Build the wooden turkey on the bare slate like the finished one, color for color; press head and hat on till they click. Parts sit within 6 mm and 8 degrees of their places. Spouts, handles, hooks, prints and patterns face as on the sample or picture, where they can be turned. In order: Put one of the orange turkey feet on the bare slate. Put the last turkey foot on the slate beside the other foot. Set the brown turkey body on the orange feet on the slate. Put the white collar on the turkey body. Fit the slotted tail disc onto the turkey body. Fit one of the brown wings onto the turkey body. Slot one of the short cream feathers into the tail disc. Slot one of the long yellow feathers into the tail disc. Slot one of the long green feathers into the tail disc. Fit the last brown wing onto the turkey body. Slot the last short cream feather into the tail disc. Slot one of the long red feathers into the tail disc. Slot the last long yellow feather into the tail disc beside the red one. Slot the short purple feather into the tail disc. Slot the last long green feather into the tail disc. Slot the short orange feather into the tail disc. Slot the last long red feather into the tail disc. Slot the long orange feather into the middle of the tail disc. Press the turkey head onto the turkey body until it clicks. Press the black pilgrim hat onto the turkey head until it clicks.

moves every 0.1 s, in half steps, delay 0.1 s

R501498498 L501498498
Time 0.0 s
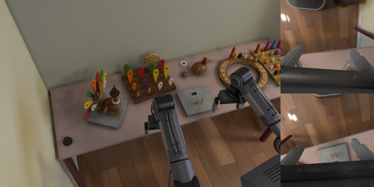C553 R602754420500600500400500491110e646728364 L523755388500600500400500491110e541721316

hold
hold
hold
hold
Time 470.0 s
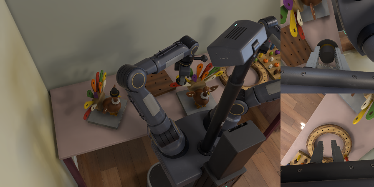C553 R651750499500600500412500548018e684704429 L559749461499600500491499400033e495686418

L596528527501514498500e551522603
L594530527501514498500e564522590
R499498497 L596532527501512498500e571524582
L589534525503512499500e571526569
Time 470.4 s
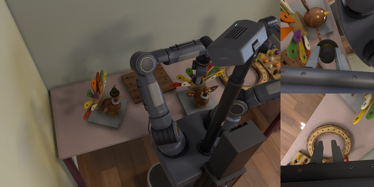C553 R651750499500600500412500548018e684704429 L581756467500600499481499402033e508691439

L577538521503512499500e565528557
L552540516501508498500
L529540508
L509532503
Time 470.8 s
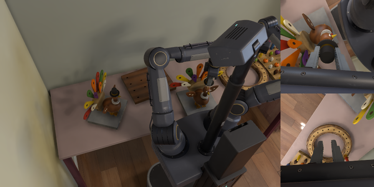C553 R651750499500600500412500548018e684704429 L594765471500600500475499403032e519696448

L501526498
hold
L498502499
hold
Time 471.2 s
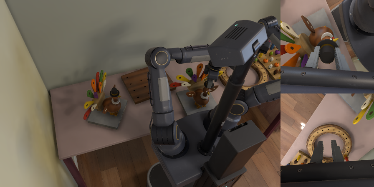C553 R651750499500600500412500548018e684704429 L594769471500600500475500403033e520697449

hold
hold
hold
L497500497
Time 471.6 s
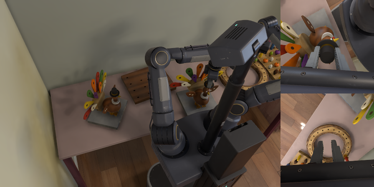C553 R651750499500600500412500548018e684704429 L594769471500600500475500403033e520697449

L495500496
L495500496
hold
hold
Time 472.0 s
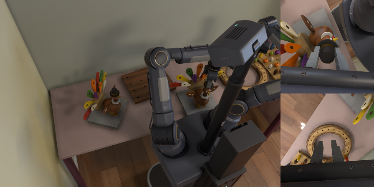C553 R651750499500600500412500548018e684704429 L593769471500600500475500403033e519697449

hold
hold
hold
hold
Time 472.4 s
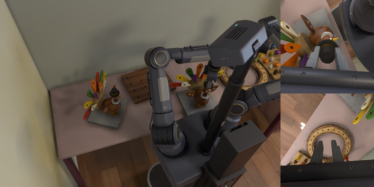C553 R651750499500600500412500548018e684704429 L593769471500600500475500403033e519697449

hold
hold
L499502497
L499506497
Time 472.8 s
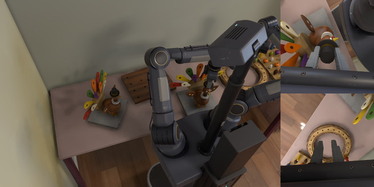C553 R651750499500600500412500548018e684704429 L593769471500600500475500403033e519697449

L499508497
L499510497
L499510497
L499510497
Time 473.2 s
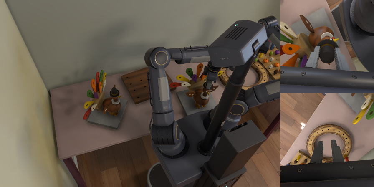C553 R651750499500600500412500548018e684704429 L593771471500600500475500403033e519698449

L499510497
L499510497
L499510497
L499510497e501508509
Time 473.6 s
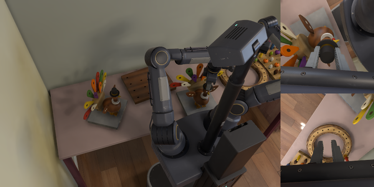C553 R651750499500600500412500548018e684704429 L593774471500600500475500403033e520698450

L499510497
L499510497
L499510497
L499512497
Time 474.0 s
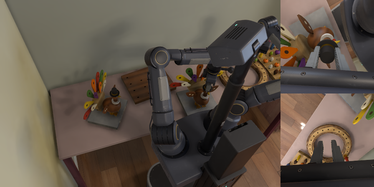C553 R651750499500600500412500548018e684704429 L593776471500600500475500403032e520699451

L499516497
L498518499
L498500499500500500500
hold
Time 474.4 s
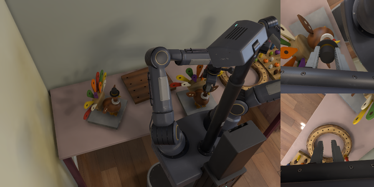C553 R651751499500600500412500548018e684704429 L593776471500600500475500403032e520699451

hold
hold
hold
hold
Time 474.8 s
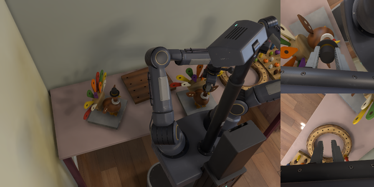C553 R651750499500600500412500548018e684704429 L593776471500600500475500403032e520699451

hold
hold
hold
hold
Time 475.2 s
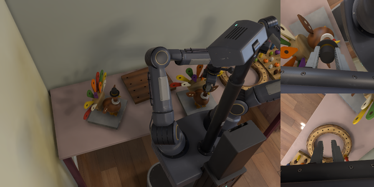C553 R651750499500600500412500548018e684704429 L593776471500600500475500403032e520699451

hold
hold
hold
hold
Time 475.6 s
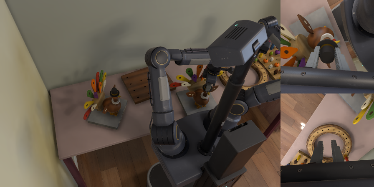C553 R651750499500600500412500548018e684704429 L593776471500600500475500403032e520699451

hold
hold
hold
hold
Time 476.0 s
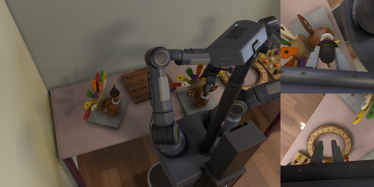C553 R651750499500600500412500548018e684704429 L593776471500600500475500403032e520699451

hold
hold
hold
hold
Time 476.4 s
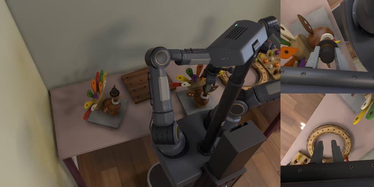C553 R651750499500600500412500548018e684704429 L593776471500600500475500403032e520699451

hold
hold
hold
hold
